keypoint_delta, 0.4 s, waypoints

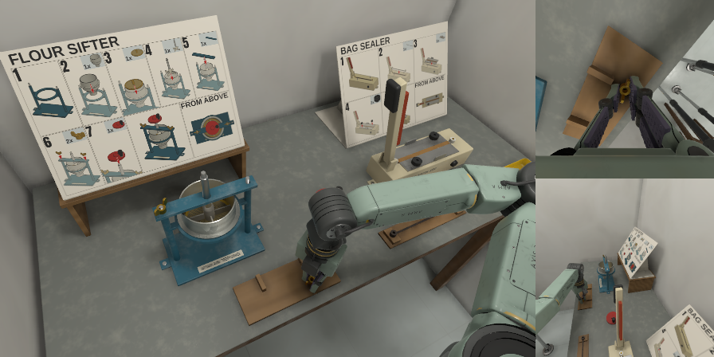R 131 735 343, 0 100 0, 83 0 -55, 15. Base. Camera 756, 3 76 65, 100 -4 0

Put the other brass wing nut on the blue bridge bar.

R493436507510500488490500512 B500500500
